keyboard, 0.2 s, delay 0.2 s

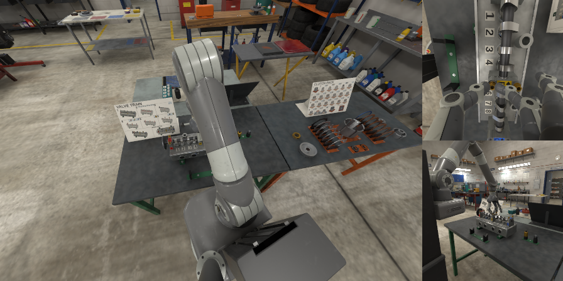R -78 755 566, 0 100 0, -17 0 98, 8, tips 0 -17 176, 30 96 176, 0 14 177, -30 97 175. Base. Head -26 55. Camera 959, 0 82 58, 100 0 0

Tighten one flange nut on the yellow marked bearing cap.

> f1 e26 x8
